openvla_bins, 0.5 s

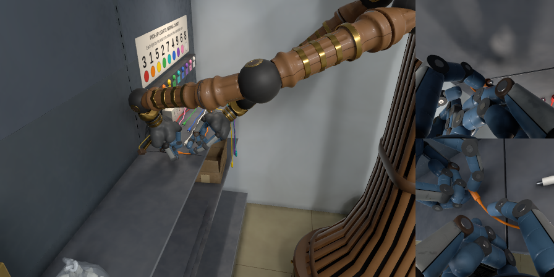R -62 35 1206, -74 66 7, 59 60 53, 0, tips 0 28 137, 19 0 179, 0 -23 91, -20 -1 179. L -122 56 1197, 33 63 70, -92 38 9, 0, tips 0 -29 138, 13 0 158, 0 22 90, -13 0 158. Base. Camera 1641, -5 -88 -48

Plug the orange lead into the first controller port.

100 140 126 129 131 126 0 128 128 127 128 128 128 128 128 128 128 128 128 128 128 128 128 128 128 0 128 128 128 128 128 128 128 128 128 128 128 128 128 128 128
